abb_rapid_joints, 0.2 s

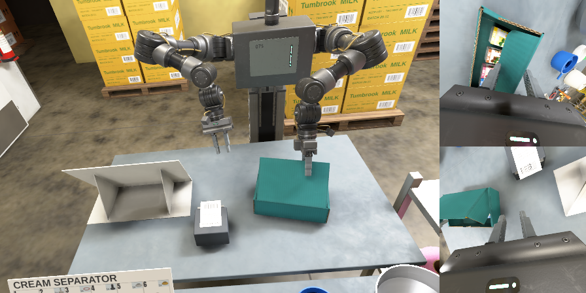R joints 119 40 -123 122 -53 -13 -7, 548 -245 1001, 44 14 -89, -7 -98 -19, 30. L joints 106 5 -118 88 -60 -8 80, 629 57 948, 41 -2 -91, 91 -7 41, 50. Torso joints 727. Base. Camera 1363 -186 1685, -77 -7 -63, -1 100 -9
T_ROB_R: MoveAbsJ [118.5,40.4,-123.5,122.0,-53.3,-13.0,-6.6], vmax, fine, tool0;
T_ROB_R: g_MoveTo 29.7;
T_ROB_L: MoveAbsJ [105.6,4.8,-117.8,88.3,-60.3,-7.9,79.7], vmax, fine, tool0;
T_ROB_L: g_MoveTo 49.7;
Set_torso [727.1];
Set_base [0.0,0.0,0.0];

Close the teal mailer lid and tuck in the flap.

T_ROB_R: MoveAbsJ [118.7,40.7,-123.4,121.4,-53.2,-11.7,-7.2], vmax, fine, tool0;
T_ROB_L: MoveAbsJ [104.2,5.7,-118.8,94.6,-59.0,-18.0,84.3], vmax, fine, tool0;
T_ROB_L: g_MoveTo 48.7;
